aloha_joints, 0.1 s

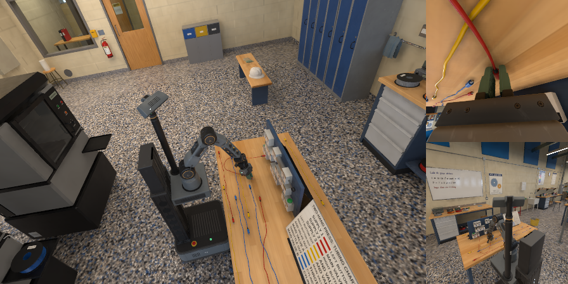R joints -2 33 119 -55 21 99, 501 -41 19, 27 -28 -92, 73 69 0, 12. Torso joints 462. Base. Camera 217 -1064 1327, 4 76 -65, 97 -19 -15
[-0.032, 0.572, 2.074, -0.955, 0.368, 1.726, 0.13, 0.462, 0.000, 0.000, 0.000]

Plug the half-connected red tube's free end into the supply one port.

[-0.031, 0.574, 2.072, -0.959, 0.360, 1.732, 0.18, 0.462, 0.000, 0.000, 0.001]
